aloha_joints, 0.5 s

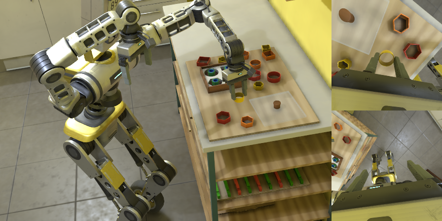R joints 161 28 -115 87 -31 107 -126, 315 -132 417, 0 0 -100, 0 -100 0, 110. L joints 112 55 -115 99 -80 75 6, 479 272 87, 11 -7 -99, -56 -83 0, 41. Torso joints 335. Base. Camera 1130 -1105 1247, -47 63 -62, 85 52 -11
[1.955, 0.959, -2.006, 1.720, -1.388, 1.301, 0.104, 0.38, 2.802, 0.482, -2.014, 1.513, -0.536, 1.874, -2.196, 1.00, 0.335, 0.000, 0.000, 0.000]

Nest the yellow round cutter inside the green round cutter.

[2.107, 1.415, -2.069, 2.047, -1.489, 1.439, 0.013, 0.36, 2.802, 0.483, -2.014, 1.515, -0.536, 1.873, -2.195, 1.00, 0.336, 0.000, 0.000, 0.000]
